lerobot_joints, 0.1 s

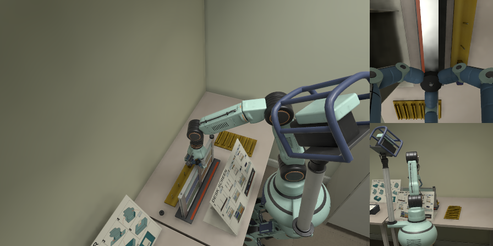R joints -8 5 105 -1 60 51, 410 58 247, -1 1 -100, 74 -68 -1, 22, tips 0 -19 132, 16 9 131, -17 9 131. Torso joints 224. Base. Camera 213 721 1266, 24 -65 -72, -96 -27 -8
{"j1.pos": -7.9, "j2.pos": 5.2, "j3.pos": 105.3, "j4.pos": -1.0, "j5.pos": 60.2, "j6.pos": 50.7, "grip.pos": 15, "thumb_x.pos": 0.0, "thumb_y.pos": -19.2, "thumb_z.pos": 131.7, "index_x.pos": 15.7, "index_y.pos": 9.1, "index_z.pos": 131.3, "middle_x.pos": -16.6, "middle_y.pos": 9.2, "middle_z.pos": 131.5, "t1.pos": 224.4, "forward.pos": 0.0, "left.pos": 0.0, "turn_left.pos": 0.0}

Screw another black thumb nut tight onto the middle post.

{"j1.pos": -8.0, "j2.pos": 4.9, "j3.pos": 105.7, "j4.pos": -1.5, "j5.pos": 59.7, "j6.pos": 48.4, "grip.pos": 5, "thumb_x.pos": 0.0, "thumb_y.pos": -18.2, "thumb_z.pos": 130.7, "index_x.pos": 13.7, "index_y.pos": 8.1, "index_z.pos": 130.3, "middle_x.pos": -15.1, "middle_y.pos": 7.2, "middle_z.pos": 130.5, "t1.pos": 224.4, "forward.pos": 0.0, "left.pos": 0.0, "turn_left.pos": 0.0}
